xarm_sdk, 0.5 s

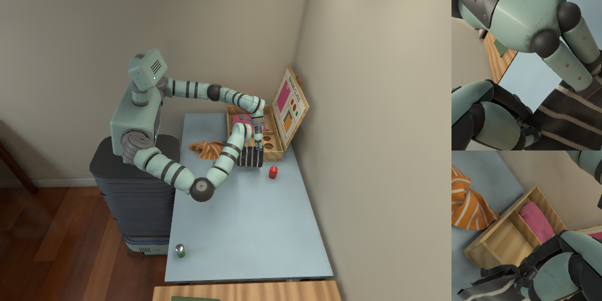R 524 -67 176, 13 -1 -99, 5 100 0, 1, tips 12 35 102, 17 47 104, 4 49 104. L 606 -65 177, 17 1 -98, -1 100 0, 1, tips 14 -35 103, 17 -48 104, 4 -49 104. Base. Camera 410 -977 1042, 3 72 -70, 100 -2 2
right.set_servo_cartesian([523.6, -66.8, 176.5, -180.0, 7.7, 177.0])
right.set_gripper_position(6)
right.move_thumb(11.5, 35.3, 102.2)
right.move_index(17.0, 47.4, 104.1)
right.move_middle(3.6, 49.4, 103.9)
left.set_servo_cartesian([606.5, -65.1, 176.5, 179.8, 9.9, -179.2])
left.set_gripper_position(9)
left.move_thumb(13.6, -35.1, 102.7)
left.move_index(16.9, -48.2, 104.1)
left.move_middle(3.7, -49.0, 104.4)
base.move(0.0, 0.0, 0.0)

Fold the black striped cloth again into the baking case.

right.set_servo_cartesian([523.5, -60.0, 174.4, -180.0, 7.7, 177.0])
right.set_gripper_position(0)
right.move_thumb(14.5, 44.1, 98.8)
right.move_index(17.4, 40.6, 101.9)
right.move_middle(3.7, 47.0, 102.6)
left.set_servo_cartesian([606.0, -57.8, 174.4, 179.9, 9.9, -179.2])
left.set_gripper_position(0)
left.move_thumb(14.8, -45.6, 98.5)
left.move_index(17.2, -41.3, 101.7)
left.move_middle(4.1, -46.6, 103.3)
base.move(-0.1, -0.2, 0.0)
